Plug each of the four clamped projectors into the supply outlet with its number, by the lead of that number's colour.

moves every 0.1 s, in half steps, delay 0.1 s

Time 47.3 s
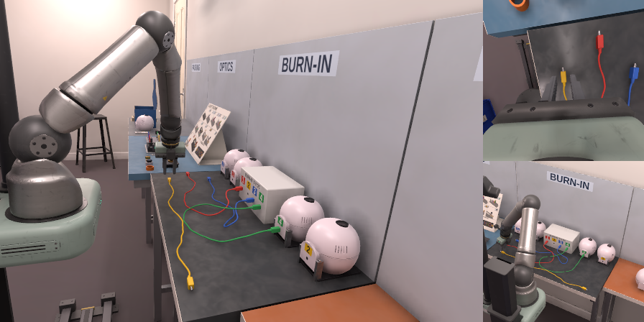C515 R437596536492597525595500531026e445474459

hold
hold
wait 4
R502508501500502500500
R502516501500504500500
R500526500500506500500
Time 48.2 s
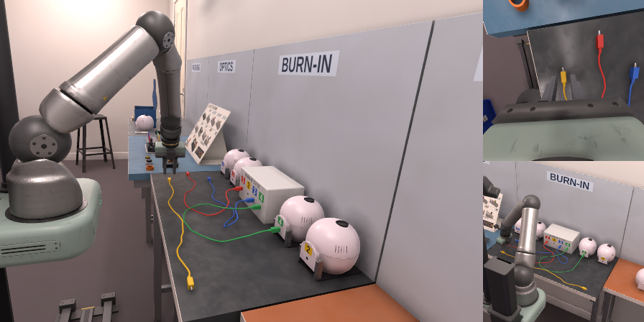C515 R437596536492597525595500530026e445474459

R500532500500506500500
R499528502
R500516500
R500506500
hold
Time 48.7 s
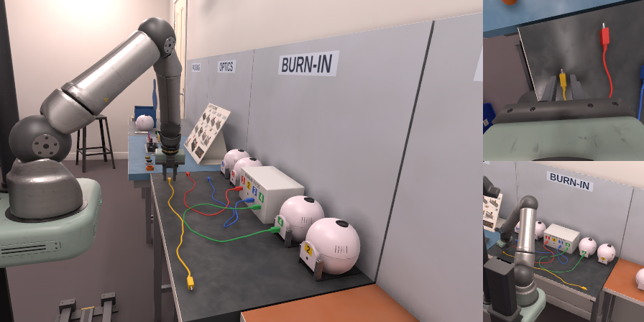C515 R437603536493597525596500526026e445477463

hold
R500500500500500500474
hold
hold
hold
